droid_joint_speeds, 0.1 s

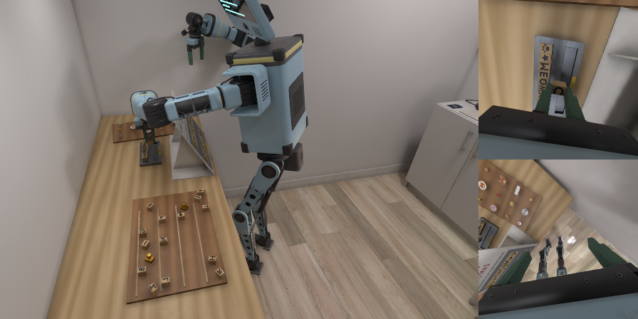R joints 108 34 -72 90 -84 112 -121, 480 -184 357, 0 0 -100, 0 -100 0, 110. L joints 89 45 -93 89 -98 79 -11, 498 272 74, -1 0 -100, -84 -55 1, 24. Torso joints 502. Base. Camera -423 1307 849, 32 -77 -56, -92 -40 2

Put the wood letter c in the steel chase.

[0.00, -0.01, 0.00, 0.00, 0.00, 0.00, 0.01, 0.00, -0.09, -0.53, 0.01, -0.38, -0.11, -0.06, 0.40, 0.84, 0.000, 0.000, 0.000, 0.00]
